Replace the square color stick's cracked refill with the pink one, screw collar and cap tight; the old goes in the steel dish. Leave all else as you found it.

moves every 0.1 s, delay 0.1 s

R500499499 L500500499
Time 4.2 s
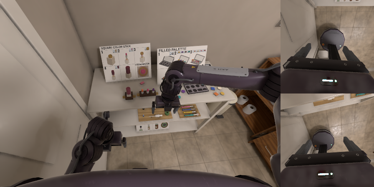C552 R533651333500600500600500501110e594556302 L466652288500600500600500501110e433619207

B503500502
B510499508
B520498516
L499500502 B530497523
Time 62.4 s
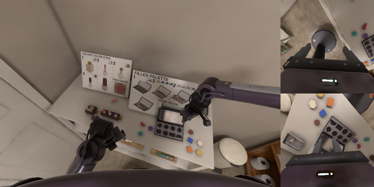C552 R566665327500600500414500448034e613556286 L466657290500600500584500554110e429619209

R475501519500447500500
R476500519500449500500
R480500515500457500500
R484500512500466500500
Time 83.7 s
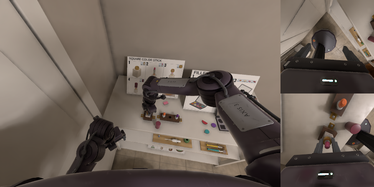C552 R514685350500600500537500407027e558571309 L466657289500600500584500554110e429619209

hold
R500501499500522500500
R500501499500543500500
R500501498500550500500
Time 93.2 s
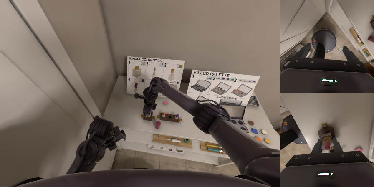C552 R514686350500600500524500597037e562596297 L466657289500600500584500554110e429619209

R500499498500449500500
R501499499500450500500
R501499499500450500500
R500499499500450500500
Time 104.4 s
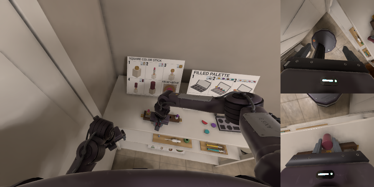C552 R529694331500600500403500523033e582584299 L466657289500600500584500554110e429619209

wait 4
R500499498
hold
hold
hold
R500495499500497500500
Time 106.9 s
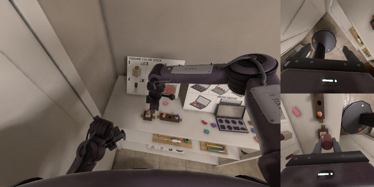C553 R518662345500600499501499400033e574557310 L466657289500600500584500554110e429619209

R489515513501472501500
R495521506500485501500
R499522501
R501518498
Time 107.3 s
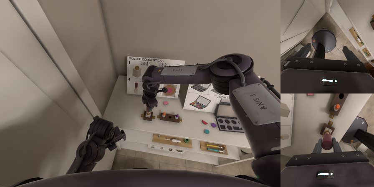C553 R514671350500600499536499407033e562560311 L466657289500600500584500554110e429619208

R501513499501500500500
R501509499
R500506499
R500503498
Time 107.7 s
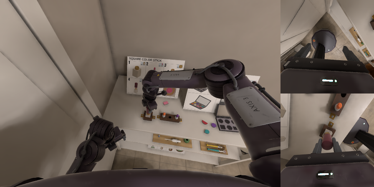C553 R514675350500600500536500407033e561562311 L466657289500600500584500554110e429619208

hold
hold
hold
R501501499
R501504499
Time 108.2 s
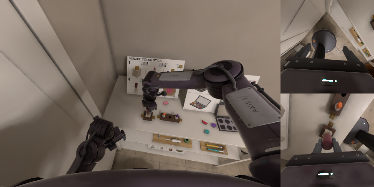C553 R514676350500600500536500407033e561563311 L466657289500600500584500554110e429619208

R500505499
R500504499
R501504498
R501505499
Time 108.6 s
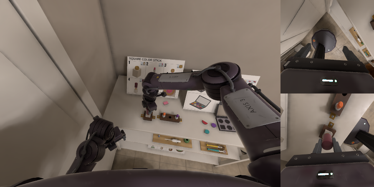C553 R514678350500600500536500407033e560564311 L466657289500600500584500554110e429619208

R500505499
R500504499
hold
hold
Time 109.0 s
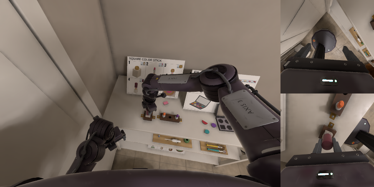C552 R514680350500600500536500407033e559566311 L466657289500600500584500554110e429619209

R501501499500523500500
R500501499500546500500
R501501499500553501500
R501501499500554501500
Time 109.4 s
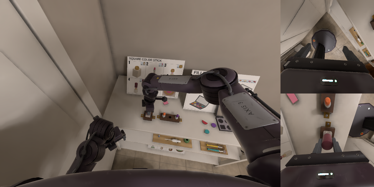C552 R514680350500600500483500401033e561570310 L466657289500600500584500554110e429619209

R501501499500554500500
R500501499500555500500
R501501499500555500500
R501501499500554500500
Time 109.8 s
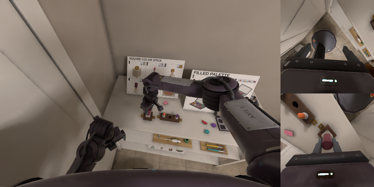C552 R514681350500600500416500446033e563576307 L466657289500600500584500554110e429619209

R501501499500554500500
R501501499501555500500
R501501498501555500500
R501501499500555501500
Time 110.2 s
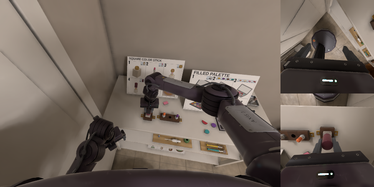C552 R514681350500600500401500515033e564581306 L466657289500600500584500554110e429619209

R500501499500555501500
R500501499500554500500
R500501498500554500500
R500501498500555500500
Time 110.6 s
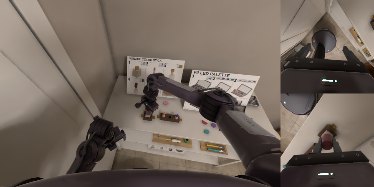C552 R514681350500600500444500583033e564586303 L466657289500600500584500554110e429619209

R500501498500555500500
R500501498500554501500
R500501499500554501500
R500501499500555500500
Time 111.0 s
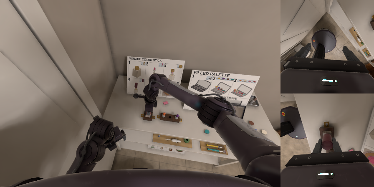C552 R514681350500600500524500597033e565591300 L466657289500600500584500554110e429619209

R500501499500555500500e496507496
R500501499500554500500
R500501499500554500500
R500501499500551500511
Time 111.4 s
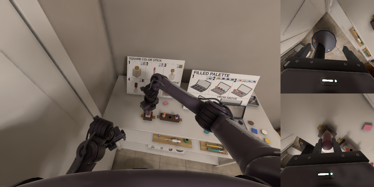C552 R514681350500600500588500548033e563595298 L466657289500600500584500554110e429619209

R500501499500532501500
hold
R500501499500502500500
hold
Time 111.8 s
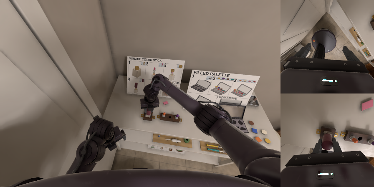C552 R514681350500600500599500511044e562597296 L466657290500600500584500554110e429619209

R500499499
R500498498501496500500
R501499498501477500500
R501499498500457500500
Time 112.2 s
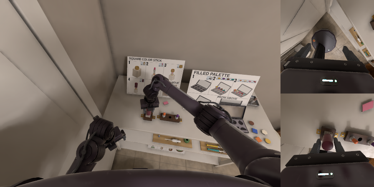C553 R514681350500600500598500519044e563598295 L466657289500600500584500554110e429619208

R500499500500448500500
R500499500500446500500
R501499499500446500500
R501499499500446500500
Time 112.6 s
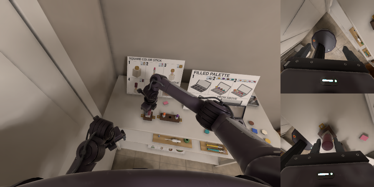C553 R514681350500600500556500583044e564594298 L466657289500600500584500554110e429619209

R500499499500446500500
R500499499500447500500
R500499499500447500500
R500499499500446500500
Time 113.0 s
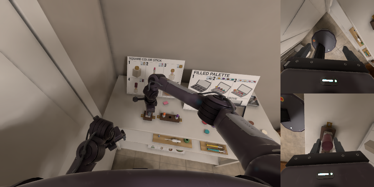C552 R514681350500600500467500594044e564588302 L466657289500600500584500554110e429619209

R500499498500446500500
R500499498500447500500
R501498499500447501500e498486507
R501499499500446501500
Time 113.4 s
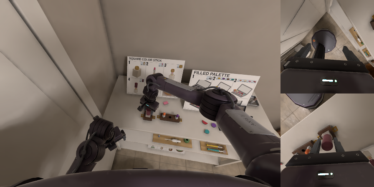C553 R514681350500600500413500549044e564585303 L466657289500600500584500554110e429619209

R501499499501446500500
R499499498501446500500
R500499499500446500500
R500499499500447500500
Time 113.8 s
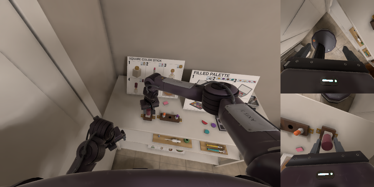C553 R514682350500600500405500468044e564579306 L466658289500600500584500554110e429619208

R501499499500447500500
R500499499500446500500
R500499499500446500500
R500499499500447500500
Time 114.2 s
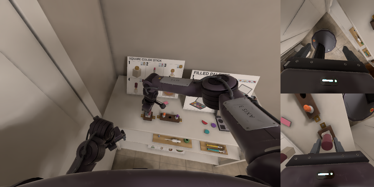C553 R514682350500600500470500405044e561572309 L466657289500600500584500554110e429619208

R501499499500447500500
R501499499500450501500
R501499499500469501500
R501499498500490500500
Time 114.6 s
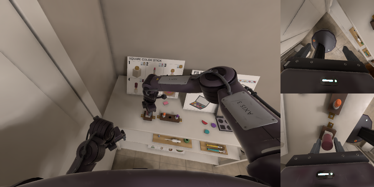C553 R514682350500600500533500406044e559568310 L466657289500600500584500554110e429619208

hold
R500499499500501500460
R500499499500500500460
R500499499500500500460
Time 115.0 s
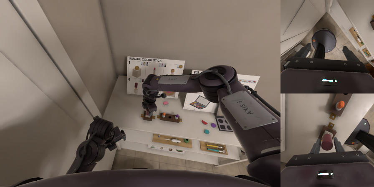C553 R514681350500600500537500407044e559567310 L466657289500600500584500554110e429619208

R500499499500500500460
R500500499500500500490
R501499499500500500490
R501499498500500500490
hold
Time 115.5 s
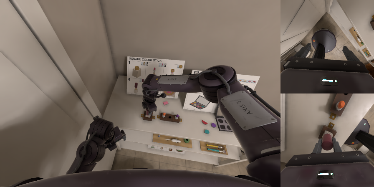C552 R514681350500600500537500407033e559567310 L466657289500600500584500554110e429619208

hold
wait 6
R501499498500522500500
R501499498500544500500
R501500498500550500500
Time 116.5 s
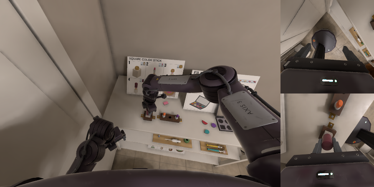C553 R514681350500600500514500401033e561569310 L466657289500600500584500554110e429619208

R501500498500550500500
R501499498500550500500
R501500498500550500500
R500500499500550500500
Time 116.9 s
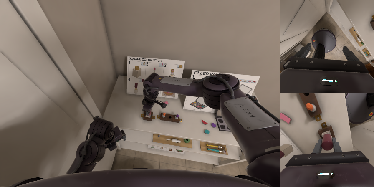C553 R514682350500600500449500414033e563574308 L466657289500600500584500554110e429619208

R501499499499550500500
R501499499500550500500
R500499498500550500500
R500500498500550500500
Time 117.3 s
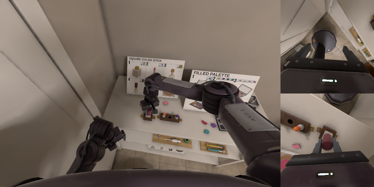C553 R514682350500600500403500474033e564580306 L466657289500600500584500554110e429619208

R500500498500550500500
R500499498500550500500
R500499498499550500500
R500500498499550501500
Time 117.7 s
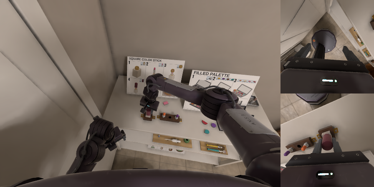C553 R514682350500600501418500557033e565586303 L466657289500600500584500554110e429619208

R500500498500550500500
R500499498500550500500
R500499498500550500500e497506497
R500499499500550501500
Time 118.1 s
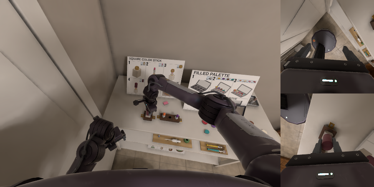C553 R514682350500600501471500596033e565589301 L466657289500600500584500554110e429619208

R500499499499550501500
R500499499499550500500
R500499498500549500500
R500499498500543500500
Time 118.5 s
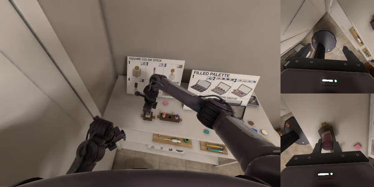C553 R514682350500600500546500589033e564593299 L466657289500600500584500554110e429619208

R500499498500535501500
R500499498500527501500
R500499499500522500500
R500499499500519500500
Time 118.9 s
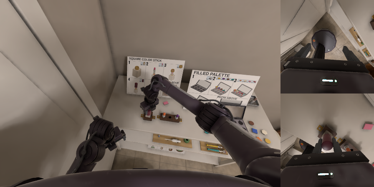C553 R514682350500600500585500552034e564596296 L466657289500600500584500554110e429619208

R500499499500515500500
R500499499500509500500
hold
hold
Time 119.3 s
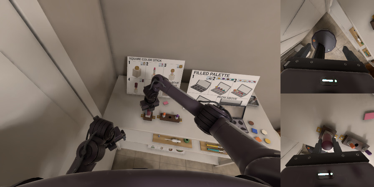C553 R514682350500600500594500533033e563597296 L466657289500600500584500554110e429619209

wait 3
R500499500
hold
hold
R500499500500502500523
hold
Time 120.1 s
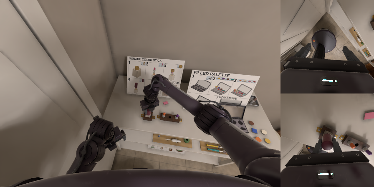C552 R514682350500600500594500533033e562597296 L466657289500600500584500554110e429619209

hold
hold
hold
hold
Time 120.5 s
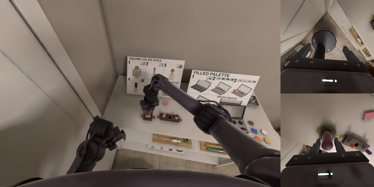C552 R514682350500600500595500532054e562597296 L466657289500600500584500554110e429619209

R501496498
R501488498
R500479498
R499471499e506487509
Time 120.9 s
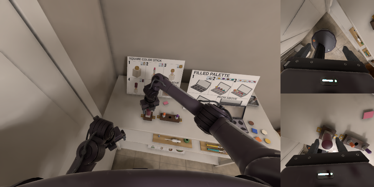C552 R514678350500600500595500532056e564596296 L466657289500600500584500554110e429619209

R501466499501500500500e515469519
R506463498500500500500e521456522
R518466492e528458515
R532473486e538467505
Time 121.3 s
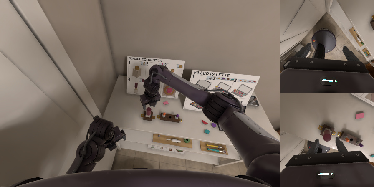C553 R516663350500600501595500532056e574581304 L467657289500600500584500554110e429619208

R541483482e543472497
R545492480e543474491
R542498481e538475489
R536500484e531477489
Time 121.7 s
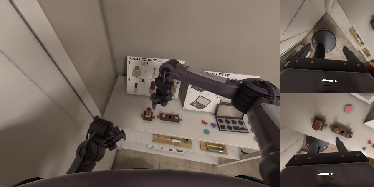C552 R533658342500600501595500532056e592569300 L466657289500600500584500554110e429619208

R527499488e521485491
R517499492e513493493
R509500495
hold
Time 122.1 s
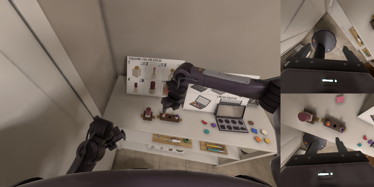C552 R543657338500600500595500532056e600565297 L466657289500600500584500554110e429619209

hold
hold
hold
hold
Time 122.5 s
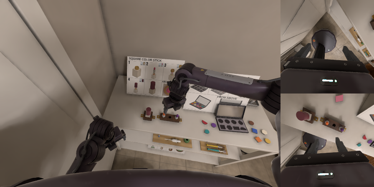C552 R544657338500600500595500532056e600565297 L466657289500600500584500554110e429619209

hold
hold
hold
hold
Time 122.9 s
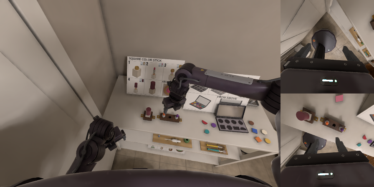C552 R544657338500600500595500532056e600565297 L466657289500600500584500554110e429619209

hold
hold
hold
hold
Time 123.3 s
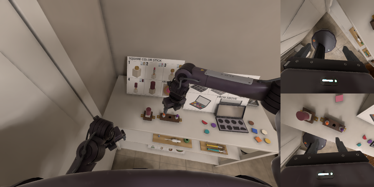C552 R544657338500600500595500532056e600565297 L466657289500600500584500554110e429619209

done
